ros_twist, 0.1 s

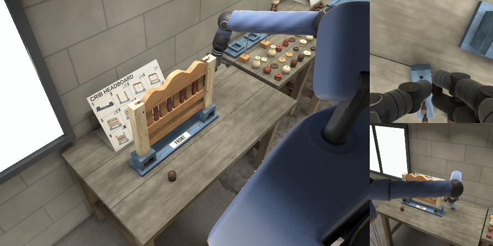R 892 -417 850, 13 13 -98, -46 89 5, 0, tips 0 -10 177, 15 10 178, -15 11 178. Base. Camera -76 416 1889, 55 -39 -74, -57 -82 1

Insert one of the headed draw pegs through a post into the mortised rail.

twist: {linear: {x: -0.142, y: -0.009, z: 0.031}, angular: {x: 0.25, y: -0.48, z: -0.39}}
gripper: {position: 0.000}
thumb: {thumb_x: 0.000, thumb_y: 0.000, thumb_z: 0.000}
index: {index_x: 0.000, index_y: 0.000, index_z: 0.000}
middle: {middle_x: 0.000, middle_y: 0.000, middle_z: 0.000}
cmd_vel: {linear: {x: 0.000, y: 0.000}, angular: {z: 0.00}}
